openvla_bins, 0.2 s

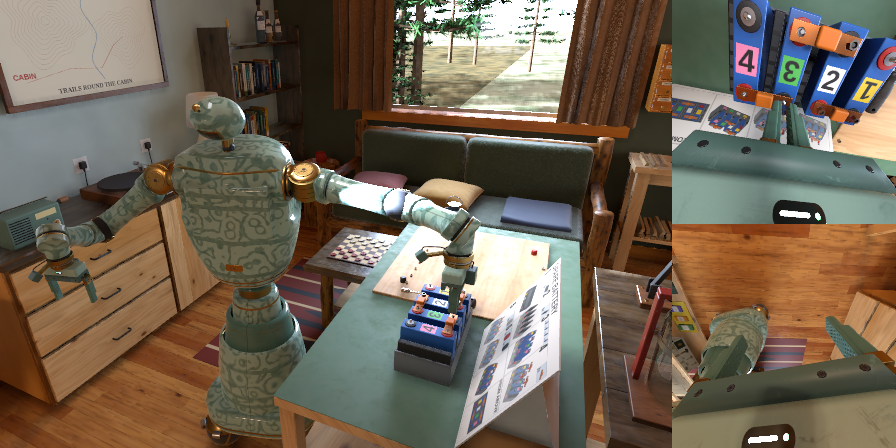R -799 223 1378, 3 87 49, -98 -6 16, 110. L 288 201 1097, 3 91 41, 44 -38 82, 9. Base. Camera 802, -2 -91 -41

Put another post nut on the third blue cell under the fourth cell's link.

128 128 128 128 128 128 255 128 131 129 128 128 128 0 128 128 128
